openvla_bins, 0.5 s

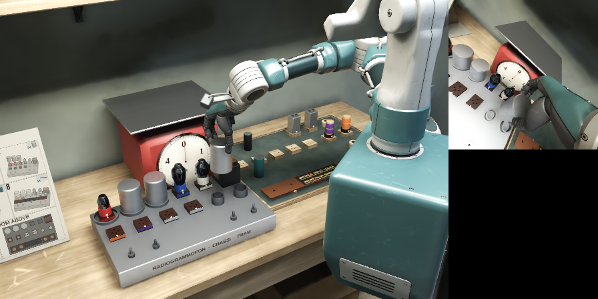R -11 -17 1186, 3 87 49, -57 -39 72, 51, tips 15 11 125, 24 76 125, 6 78 125, -10 43 56, -22 41 51. Base. Camera 779, -3 -87 -49

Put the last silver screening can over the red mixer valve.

36 123 96 128 124 125 97 128 128 128 128 128 128 128 128 128 128 128 128 128 128 128 128 128 128
